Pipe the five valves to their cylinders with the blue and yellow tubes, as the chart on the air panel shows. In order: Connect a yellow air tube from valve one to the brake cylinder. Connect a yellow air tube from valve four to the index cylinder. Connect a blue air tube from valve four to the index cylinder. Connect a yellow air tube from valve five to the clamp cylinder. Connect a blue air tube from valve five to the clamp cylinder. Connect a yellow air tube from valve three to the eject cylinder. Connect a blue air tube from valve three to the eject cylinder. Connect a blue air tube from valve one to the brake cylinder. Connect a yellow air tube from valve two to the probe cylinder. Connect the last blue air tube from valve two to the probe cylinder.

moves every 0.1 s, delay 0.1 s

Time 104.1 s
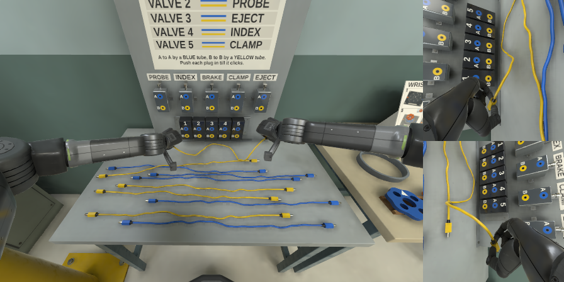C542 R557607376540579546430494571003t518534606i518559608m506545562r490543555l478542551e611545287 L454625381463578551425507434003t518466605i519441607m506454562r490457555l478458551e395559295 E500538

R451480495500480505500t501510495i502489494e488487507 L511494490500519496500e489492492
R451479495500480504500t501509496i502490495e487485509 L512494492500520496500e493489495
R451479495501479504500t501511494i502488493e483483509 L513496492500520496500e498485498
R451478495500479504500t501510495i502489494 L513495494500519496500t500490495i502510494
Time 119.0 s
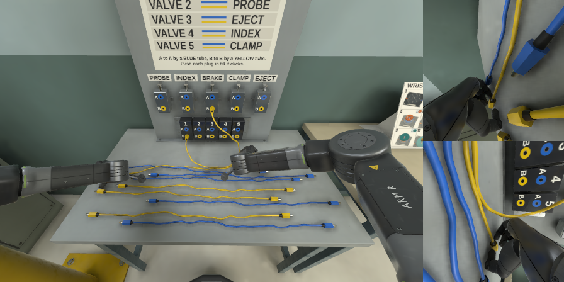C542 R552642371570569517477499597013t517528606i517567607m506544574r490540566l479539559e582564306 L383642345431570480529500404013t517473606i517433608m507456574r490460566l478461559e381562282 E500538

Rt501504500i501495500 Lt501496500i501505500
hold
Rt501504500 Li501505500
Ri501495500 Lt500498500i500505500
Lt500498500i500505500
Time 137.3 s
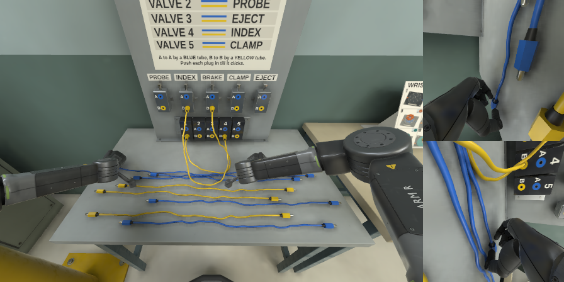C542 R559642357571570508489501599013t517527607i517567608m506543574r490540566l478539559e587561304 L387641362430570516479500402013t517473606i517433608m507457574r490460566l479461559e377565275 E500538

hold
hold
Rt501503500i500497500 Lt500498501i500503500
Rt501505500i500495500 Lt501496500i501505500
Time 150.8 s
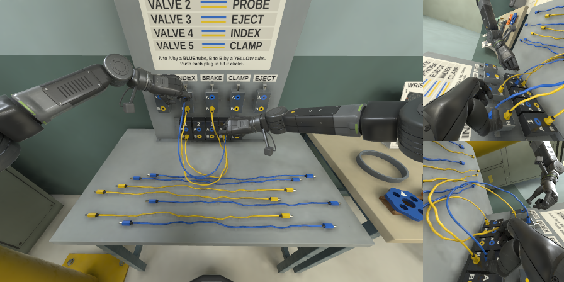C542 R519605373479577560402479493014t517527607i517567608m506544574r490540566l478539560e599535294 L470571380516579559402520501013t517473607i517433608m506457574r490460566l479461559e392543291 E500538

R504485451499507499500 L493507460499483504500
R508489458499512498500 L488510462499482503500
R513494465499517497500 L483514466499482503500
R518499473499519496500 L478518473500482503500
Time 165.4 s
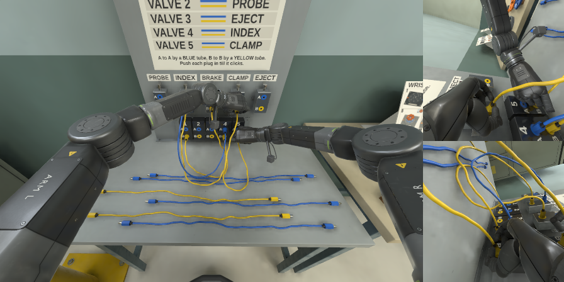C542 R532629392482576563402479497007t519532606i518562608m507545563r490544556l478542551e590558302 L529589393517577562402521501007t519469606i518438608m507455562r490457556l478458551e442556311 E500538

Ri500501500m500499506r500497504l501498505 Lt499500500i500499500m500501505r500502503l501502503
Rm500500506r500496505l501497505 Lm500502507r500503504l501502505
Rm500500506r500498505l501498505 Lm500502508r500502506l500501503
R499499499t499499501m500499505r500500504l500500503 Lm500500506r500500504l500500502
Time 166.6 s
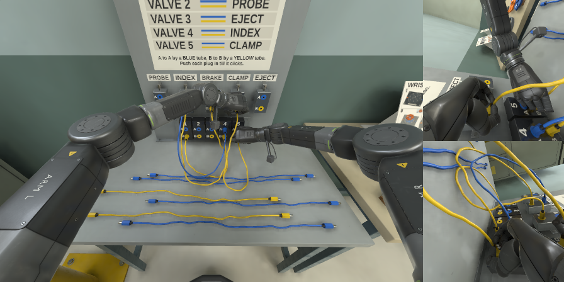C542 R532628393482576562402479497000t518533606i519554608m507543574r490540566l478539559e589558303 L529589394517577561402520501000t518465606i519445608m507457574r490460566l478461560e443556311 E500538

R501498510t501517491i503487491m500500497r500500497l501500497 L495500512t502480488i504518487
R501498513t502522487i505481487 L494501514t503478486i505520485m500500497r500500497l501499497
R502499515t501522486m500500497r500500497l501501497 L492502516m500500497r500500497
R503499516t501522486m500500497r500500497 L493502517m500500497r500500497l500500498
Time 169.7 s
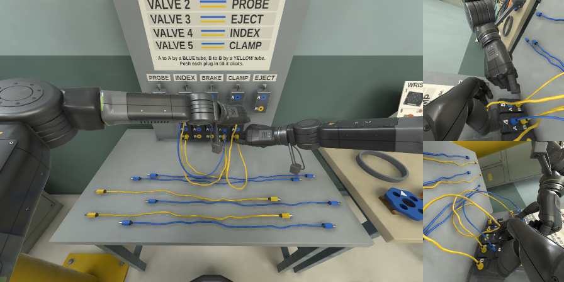C542 R536601356488576564402480505013t517527606i517567608m506544574r490540566l479539560e614530278 L516587362496577563405516475013t518473606i517433608m506457574r490460566l479461559e420538305 E500538

R519489474499520497500 L461511480499483503500
R527496482499520496500 L459511486499483503500e482502494
R531503490499520496500e512500483 L458511488499483504500e483499493
R534507496499520496500e514510486 L457511488499483504500e484499493
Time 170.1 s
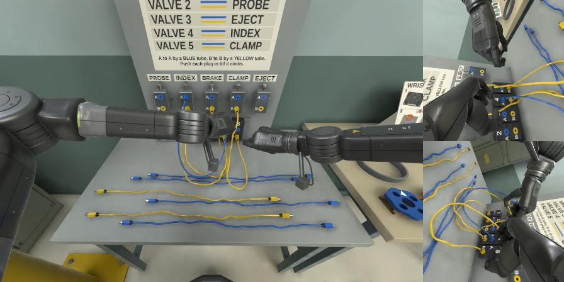C542 R546599348508577564406484531014t517527606i517567608m506544574r490540566l479539560e619526270 L500591356480577560412513454013t518473606i517433608m506457574r490460566l479461559e413539303 E500538

R534510498499520497500e515519489 L457512488499483504500e484502493
R534511499499520497500e515523490 L457512488499483503500e484503493
R533511500499520497500e514527492 L457512488499483503500e485503493
R533512501499520496500e512528494 L457513488499483503500e486503492
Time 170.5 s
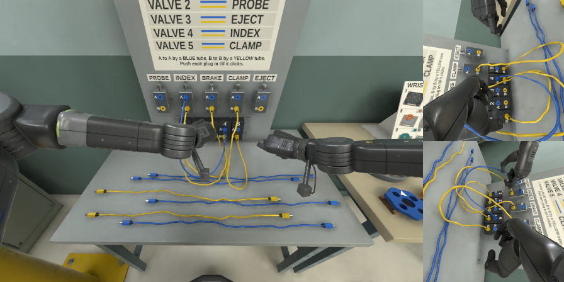C542 R559603348525577558416488553014t517527606i517567608m506544574r490540566l479539560e625535265 L485595352466577554422509438013t518473606i517433608m506457574r490460566l479461559e406540300 E500538

R533511502499520496500e508526497 L457511488499483504500
R533512501499520496500e508525497 L457512488499483504500
R533512502499520497500e505524499 L457511488499483504500
R533512502500520497500e504522500 L458513489500483503500
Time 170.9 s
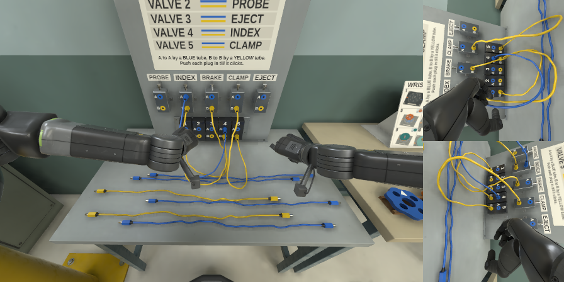C542 R575609348545576546435493576014t517527606i517567608m506544574r490540566l479539560e628545264 L466601347450575542440505420013t518473606i517433608m506457574r490460566l479461559e400542297 E500538

R533514502499520496500 L458516490500483503500
R533512502499520496500 L460519494499483503500
R533511502499520496500 L462522498499483504500e495510498
R533512502500520497500e497507508 L466529503499484504500e499513501
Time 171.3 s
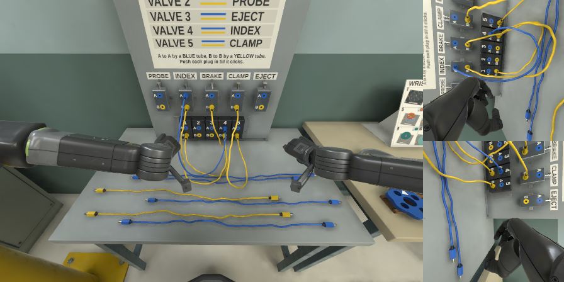C542 R587612348557575533454496589014t517527606i517567608m506544574r490540566l479539560e628547265 L452606343440574531457503410013t518473606i517433608m506457574r490460566l479461559e396545295 E500538

R533513502500520496500 L471532507500484503500e505516505
R532516501499520496500 L477534510500485503500
R531515502499520496500 L482531512500485503500
R527519502499520497500 L485528512500487502500
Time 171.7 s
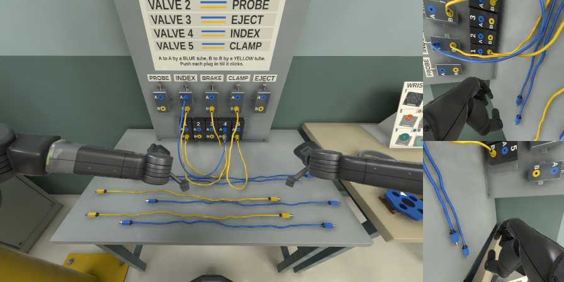C542 R602620349568572513483499599014t517527606i517567608m506544574r490540566l479539560e626552270 L441621347431571515480501402013t518473606i517433608m506457574r490460566l479461559e399553298 E500538

R522523501499519497500 L487525510500489502500
R514525500500515497500 L489521508500492502500
R507524499500511498500 L490518506500495501500
R501516499e491506512 L494510504
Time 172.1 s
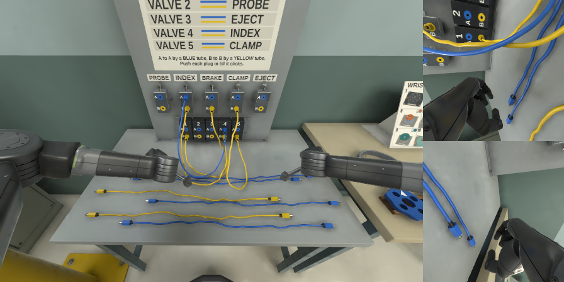C542 R609630348571570497504500600014t517527606i517567608m506544574r490540566l479539560e622556276 L436630350428569506492500400013t518473606i517433608m506457574r490460566l479461559e402559300 E500538

R499506499500502499500 L497504501
R499500499
L499499499500500500500
hold
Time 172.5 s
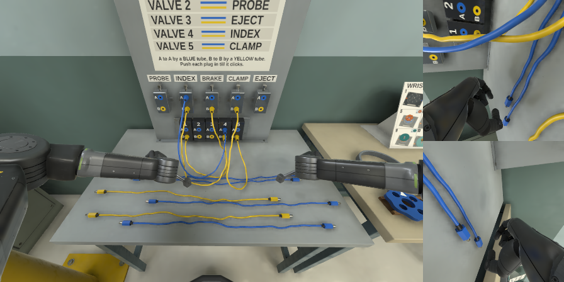C542 R609632349572569496506500600014t517527606i517567607m506544574r490540566l479539560e621557278 L436632351428569506492500400013t518473606i517433608m506457574r490460566l479461559e402560300 E500538

hold
hold
L500499499
L500500499
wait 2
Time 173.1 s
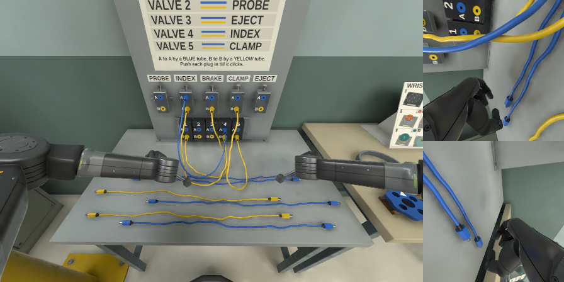C542 R609632349572569496506500600014t517527606i517567608m506544574r490540566l479539560e620557278 L436632351428569506492500400013t518473606i517433608m506457574r490460566l479461559e402560300 E500538

L500499500
hold
L500501500
R500500499 L499506500500499500500
R499502499 L499512500e505505503
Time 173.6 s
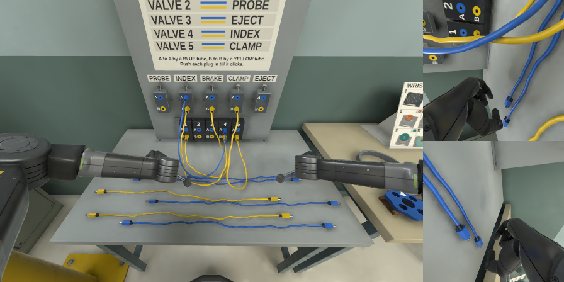C542 R609632349572569496506500600014t517527606i517567608m506544574r490540566l479539560e620557278 L436632352428569506492500400013t518473606i517433608m506457574r490460566l479461559e403561300 E500538

R499504499 L499515500500499500500
R499504499500501500500 L499515500500499500500
R499503499 L499513500
R499502499 L500510500
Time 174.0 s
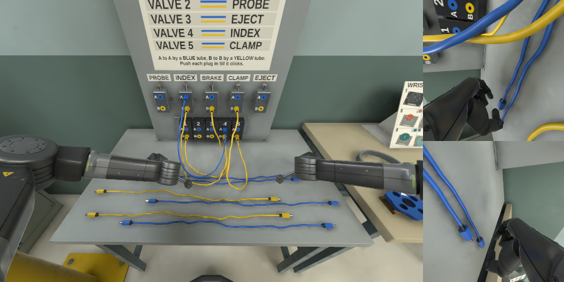C542 R608634348572569495507500600014t517527606i517567608m506544574r490540566l479539560e620557279 L436638352428569504494500400013t518473606i517433608m506457574r490460566l479461559e405564301 E500538

R499503499 L500505502500503500500
R499503499 L500501505500507500500
R499503499 L499500506500509500500
R499505499 L499501506501509499500
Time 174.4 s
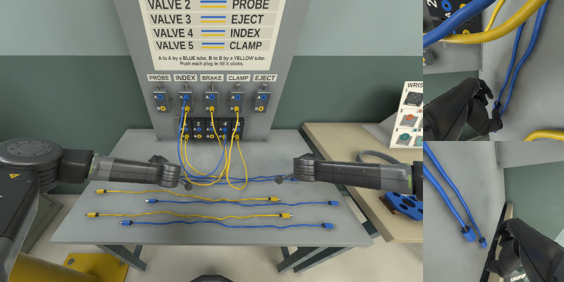C542 R608635348572569495507500600014t517527606i517567608m506544574r490540566l479539560e620558279 L436640354428569509487499401013t518473606i517433608m506457574r490460566l479461559e404564300 E500538

R499511499500501500500 L499502504501506499500
R499517499 L499504501
R499516499 L499505500
R499512499e496503505 L500505499
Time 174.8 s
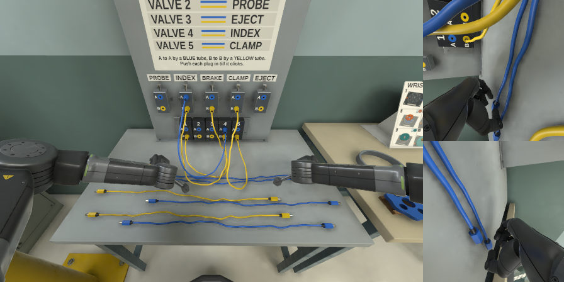C542 R608640348572569494508500600014t517527606i517567608m506544574r490540566l479539560e618561281 L436641355429569513482500402013t518473606i517433608m506457574r490460566l479461559e403565300 E500538

R499505499 Le503499502
R499501499 Lt501501500
Rt501500500 Lt501499499i500503499m500500499r500500499
Lt501495498i501506498m500500497r500500497l500500498
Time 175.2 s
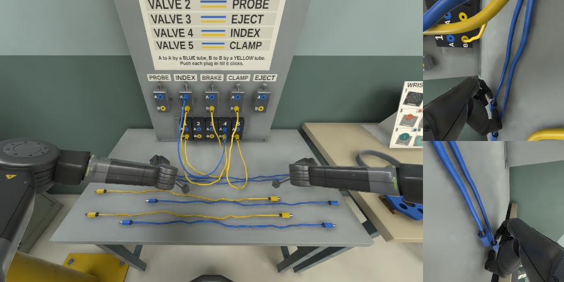C542 R608642349572569494508500600013t516527606i517567607m506544574r490540566l479539560e617561282 L436642355429569514482500402013t516473606i517434607m506457574r490460566l479461559e403564300 E500538

Rt501501501i500499501 Lt501500500i500501500m500499500r499500500l500501500
Rt501505501i500496501 Lt501496501i500504501m500500501r500500501
Rt501505500 Lr500500502l500500501
Ri501495500 Li500504501
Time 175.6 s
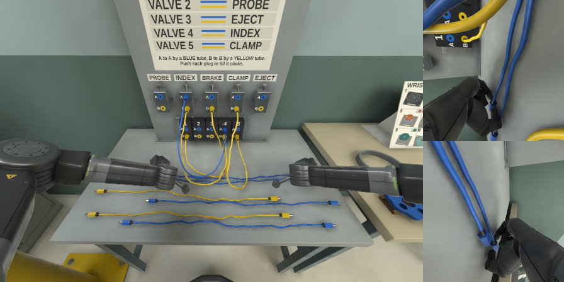C542 R608642349572569495508500600010t517529607i517566608m506544574r490540566l479539560e617561282 L436642356429570514482500402009t516471606i518438607m506457574r490460565l479461559e404564301 E500538

Ri501494500 Lt501496500i500504501
Lt501496500i500505501
Rt501501500i501495500 Lt502495498i501505498r500500499
Rt500499500i500498499 Lt503486492i503513492m500500497r500500497l501500498
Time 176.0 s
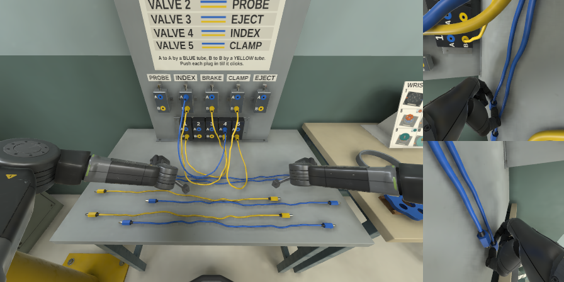C542 R608642349572569495508499600006t517532606i518562608m506544574r490540566l479539560e617561282 L436642356429570514482501402005t516468607i518440608m506457574r490460566l478461559e403564300 E500538

Rt501508496i502490495m500500498r500501498l500500498 Lt504478486i505520486
Rt502516491i504483490m500500497r500500497 Lt504477486i504521486m500500497r500500497l501500497
Rt503520488i504481487m500500497l501500497 L500502498t503479488i503520487m500500497r500500497
Rt503519489i504481488m500500497r500500497 Lm500500497r500500497l500500498
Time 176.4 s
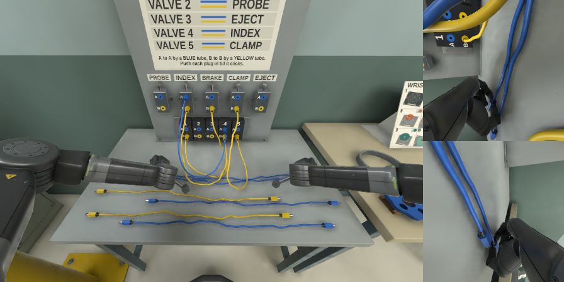C542 R608642349572569494508500600003t518534605i518559607m506544572r490540563l478539558e617561282 L436642356429570514482501402002t517466605i518441607m507457571r490460563l479461557e403564300 E500538

Rt502520489i504480488m500500497r500500497l501501498 Lm500500497r500500497l500500498
Rm500500497r500500497l501501498 Lt503479487m500500497r500500497l500499498
Rm500500497r500500497l500500498
Rm500500497l500500498 Li504521486m500500497r500499498l500499498
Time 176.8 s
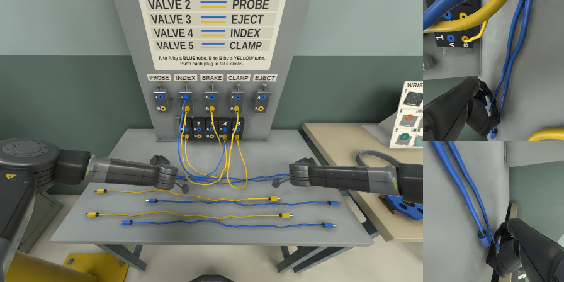C542 R608642349572569495508500600001t518535605i519559607m506544568r491540560l479540555e617561282 L436642356430570514482501402001t517465606i519441607m507457567r490460559l479460554e403564301 E500538

Ri504480487m500500497r499501497l500500498
R500499499 L499500499
R500492499m500501497l500501498 L499494499t503479487m500499498r499499499l500499499
R500483499500499500500 L500487499
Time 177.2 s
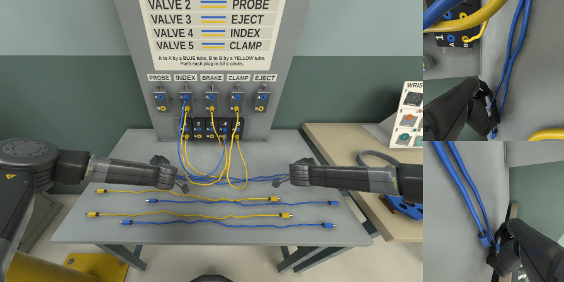C542 R608642349572570494508500600001t518535605i518559608m506544565r490541557l479540553e618561282 L436642355430570514481501402001t518465606i519441608m507457564r491459558l479459552e403564300 E500538

R499471499501496501500t501516490i504482488r500501499 L500477499500501500500m500499499r500499499l500499499
R497465497500491502500t501512493i503485491m500501498r500501499l500501499 L501470496500503500500t502483490i503518489m500499499r500499499l500499499
R494462497500486502500t500508496i502489495r500501498 L504464491500507499500t501487493i502514492m500499498r500499498l500499498
R490462498500483503500t500507496i502490495r500501499 L509463486500511498500t501490495i502511494m500499499e483476489
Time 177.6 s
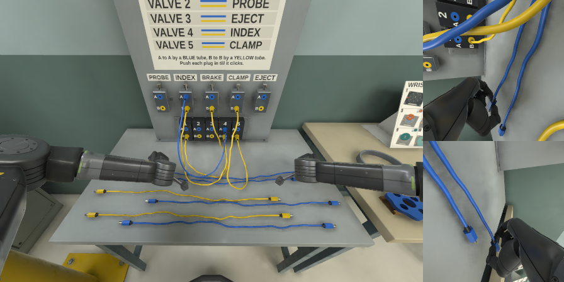C542 R607630348570571502497500600003t519535606i519559608m506546562r490542556l478542551e623555274 L437631354430570517477500403002t518465606i519441608m507455562r490458556l478458551e399558298 E500538

R486463499501481503500m500500501r500502499 L514462481500514497500r500498499e482475487
R484464498501480504500t500509496r500501500 L518463477500515497500m500500501l500501501e484476487
R482467497500480504500t500508496 L521463476500516497500i500512494r500499501e486478487
R479468498500480504500t500510495i501489494 L524463479500516497500t501487493i500514492
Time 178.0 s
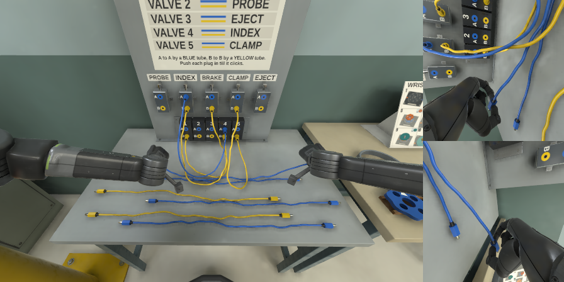C542 R602618349565574518474499597003t518534606i520559608m506546562r490543555l478542551e629551263 L442619348437572528461502408003t518466606i521441608m507455562r490456555l478458550e393549293 E500538

R474472499500480504500t501511494i501488493 L529465485499516496500t502485492i501516491
R471476499501480504500t501510495i501489494e504492488 L533468491499515496500t502487493i500514492e498489497
R468480499501481504500t500508496i501491495e503493492 L538470498500516497500t502490495i499511494e508484504
R466484498500481504500t501509496i502490495e501494496 L540474504500516497500e513482505
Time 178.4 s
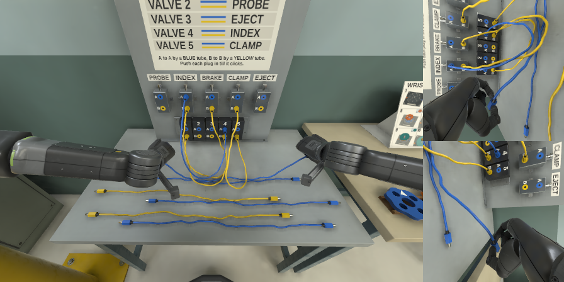C542 R590607350553577537447496585003t518534606i518559608m506546562r490543555l478542551e631549258 L457605344449575542440504420003t518466606i519442608m507455562r490456556l478458551e392543292 E500538

R464488498500481504500t501508496i502491495 L541476509500516497500
R463489499500480504500t501509496 L542476511500515496500
R462492499500480504500t501510495i502489494 L541478511500515496500t501486493i502513492l501500500
R462493499500480504500i501489494 L541478511500516496500t502484491i503515491e515489507
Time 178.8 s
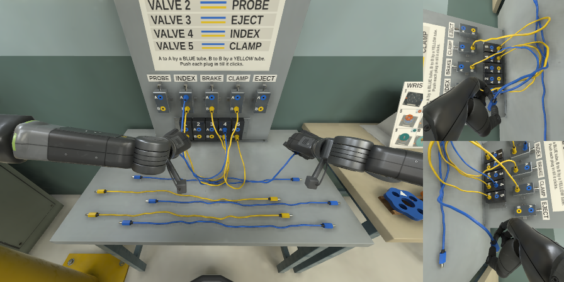C542 R577604350539579547429493570003t518534606i520559608m506546562r490543555l478542551e631547259 L472597347460577550427506432003t518466606i519442608m507455562r490456556l478458551e398538295 E500538

R462493499501480504500t501512493i501487492 L541478511500516496500t502482490i502517489
R463493499501480504500t501515492i501485491 L541477511500516496500t503480488i502519487
R463493499501481504500t501513493i502487492 L541477511500516496500t503478487i505521486
R462493499500481504500t501515492i502485491 L541477511500516496500t503478486
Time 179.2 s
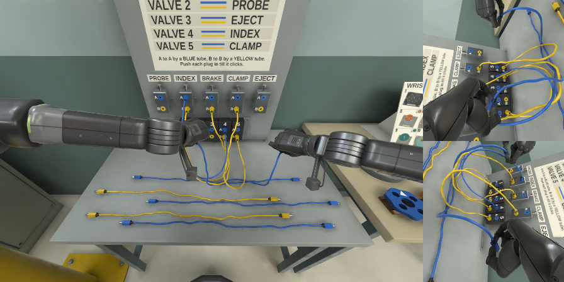C542 R560601350519580557412488546003t518534605i522558608m506546562r490543555l478542551e629545262 L491588353477579557413510452002t518465606i518442608m507455562r490456556l478458551e405534298 E500538

R462493499500480504500t502517491i499484489 L541478511500516496500e520490507
R462494500500480503500t503514493i497486491e489491518 L541478511501516497500e523489507
R462495504500480503500t503510496i499489494m500500499r500501499e487498521 L541477511501516497500e523490507
R465499508500481504500t503511495i501489493r500501500e488509523 L539478512500516496500e524493507
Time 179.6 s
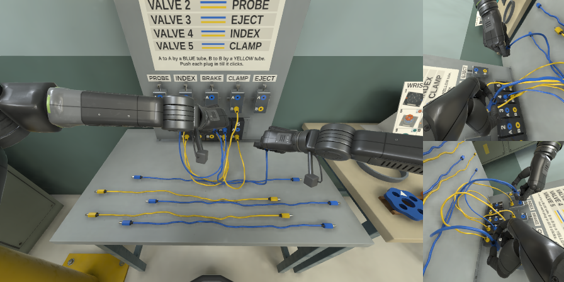C542 R547599350503580559404485525003t517535605i519558608m506546562r490543555l478542551e624541269 L506580357491579561406513469002t518465606i518442608m507455562r490456556l478458551e414530301 E500538

R471502515501482504500t503513493i503487491e489522524 L536481516500515496500e523495507
R476506520501483503500t502516491i503484490m500500501e489534523 L532485520500514496500
R482513528501487503500t502518489i504483488e484538527 L528491527500514497500
R487518537500492502500t502520488i505481487e480535527 L523496535500515497500
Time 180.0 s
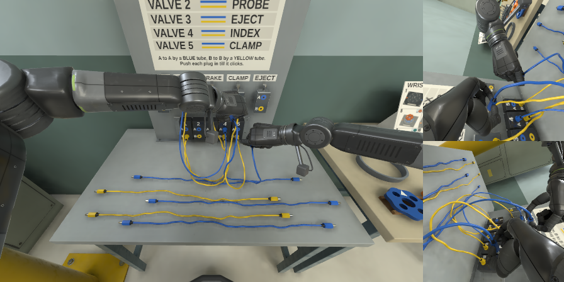C542 R535602359484580558402480500003t519534605i518558608m506546562r490544555l478542551e619552279 L522574365508579560402517490002t518465606i518442608m507455562r490456556l478458551e423529304 E500538

R491524544500496501500e475532529 L516502539500513497500
R494522547e471528529 L510502541501511497500
R496523543 L505506536501507498500
R497519539 L503504532
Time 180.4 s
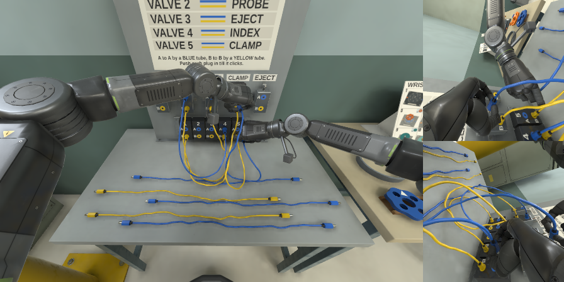C542 R532610374481580557402479497002t519535605i518558608m506546563r490544555l478542551e609563289 L528574378518579558402520504002t518465606i518442608m507455562r490456556l478458551e433543309 E500538

R498515532 L502502527
R498512528 L501501524
R499509523t501519489i504482487 L500500519
R498506518t501517491i504483489 L499500514
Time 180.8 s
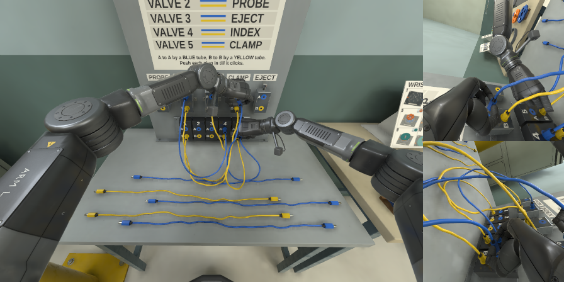C542 R532616388481580557402479496002t519535605i518558607m506546563r490544555l478542551e599570296 L529576390520579558402521506002t518465606i518442608m507455562r490456556l478458551e442549310 E500538

R499503510t500513493i503487492m500500499 L499499508t502479487
Rt499508496i502491495r499500499l500501499 Lt501483491i504517489r499500499
Lt501488494i503513492m500500499l500499499
Lt500490495i502511494
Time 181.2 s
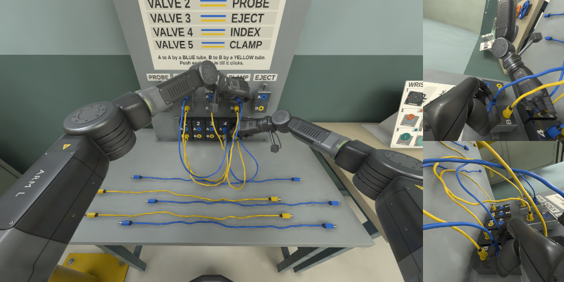C542 R532618391481580557402479497003t518534606i518559608m506546562r490544555l478542550e596571297 L529576393520579558402521506002t518465606i518442608m507455562r490457556l478458551e445549310 E500538

hold
Rm500500501r500500501l501499501 L498499499m500500501
hold
L498499498
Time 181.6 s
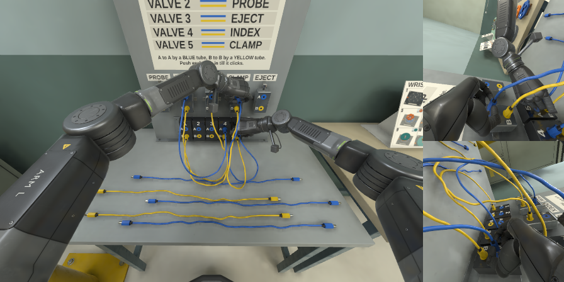C542 R532618391481580557402479497003t518534606i519559608m506546562r490543555l478542551e596571297 L529576393520579559402521506003t518466606i518442608m507455562r489457555l478457550e445549310 E500538

L498499498
hold
hold
hold
R499499503503501500500 L499498502501502500500
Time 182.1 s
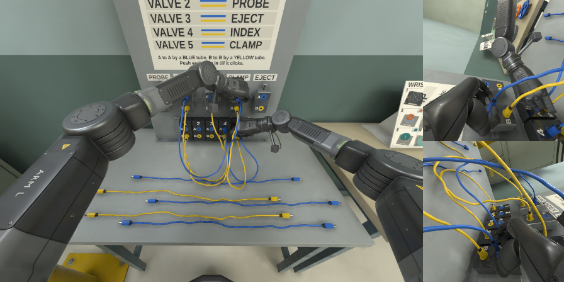C542 R532618391481580557402479497003t518534606i519559608m506546563r490543556l478542551e596571297 L529576393520579559402521506003t518466606i518442608m507455562r489457555l478457550e445550310 E500538

R500499507506501500500 L499499505502504500500
R499499507 L500500505
R499499505 L500500504
R498498503 L499498502
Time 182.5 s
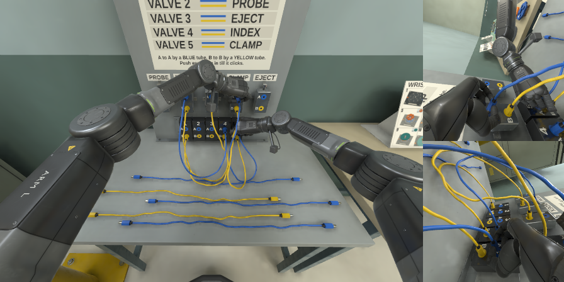C542 R532618394481577562402479496003t518534606i519559608m506546563r490543556l478542551e595573297 L529576395522578559403520509003t518466606i518442608m507455562r489457555l478457550e448551310 E500538

R499498502 L498498502
R499498503501499500500 L498498503500501500500
R500498505e491499505 L498499505500502500500
R500499507501499500500t501511494i502489493 L497499506t501488494i503512493r500500501l500501501
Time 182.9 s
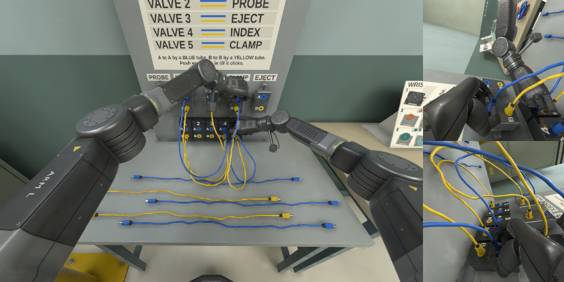C542 R532618395481576562402479495003t518534606i519559608m506546563r490543556l478542551e593573299 L529576397523578559403520511003t518466606i518442608m507455562r489457555l478457550e452551310 E500538

R500498507501499500500t501513493i502487492 L496499506501501500500t501486492i503514491
R500499505500499500500t501515492i502485490 L496500505501501500500t500484491i502516490
Rt501517491i502484489 Lt501482490i500517489l501500500
Rt501519489i502482488 Lt502480488i503519487
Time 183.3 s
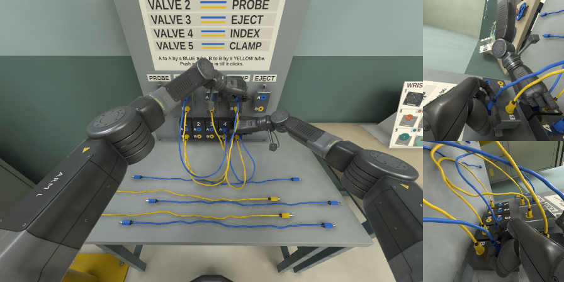C542 R532618397480576562402479494003t519534605i520558607m506546563r490543556l478542551e591574300 L529576399524577559403520513003t519466606i519442608m507455562r490457556l477458551e456552310 E500538

Rt501520489i503481487 Lt502478487i504521485
R501498503
hold
Rt500510495i502489494 L497498502t500488494i502512493
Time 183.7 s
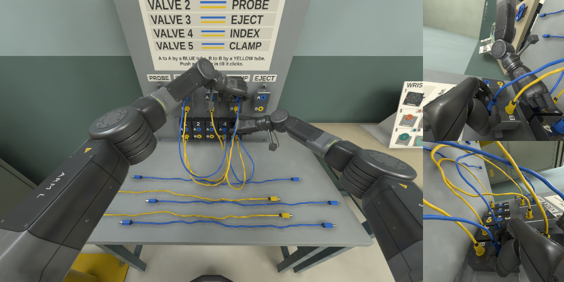C542 R532618397479576561402479493002t520535605i519559607m506546563r490543556l478542551e591574301 L529576399524577559403520513002t519465606i519442608m507455562r490457556l478458551e456552310 E500538

R501497501t500499500i500499500 L498498501t499500500i500501500
R501497500i500501500 L498497500t500501500i500499500
Rt500498500i500501500 L498498499t500502500i500499500
R500498497i500501500 L498498496t500502500i500499500
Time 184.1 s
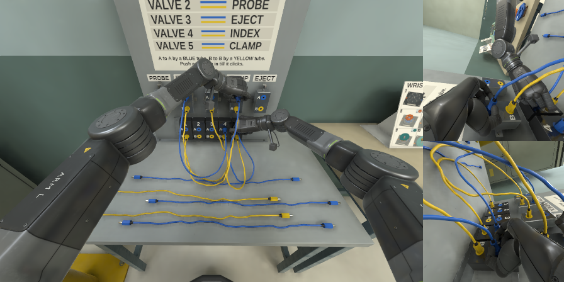C542 R532618397480576562402479494005t520533605i518560607m506546563r490543556l478542551e592573300 L529576398524577559403520513005t519467606i519440608m507455562r490457556l478458551e455552310 E500538

R499498492 L498498491t500502500
R499497487t499499500 L498497487i500499500
R498497485 L499497484i500499499
R499498488 L499498487t500499499
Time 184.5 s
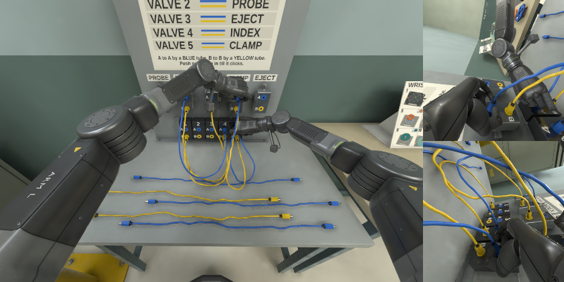C542 R532617393480576562402479494007t519531605i518561607m506546563r490543556l478542551e596573297 L529576395523577559403520512007t519469606i519439608m507455562r490457556l478458551e448552310 E500538

Ri500501500m500499502r500499502l500499501 L499499492t499499500i499499500m500501502r500501502l500501501
Rt499501500m500499505r500498503l501498502 Lm500502507r500502503l500502504
Rt499500501i499501500m500500506r500499502l501498505 Lt499500501m500502507r500502506l501503504
Ri499501500m500500506r500498506l500500504 Lm500501507l501501505
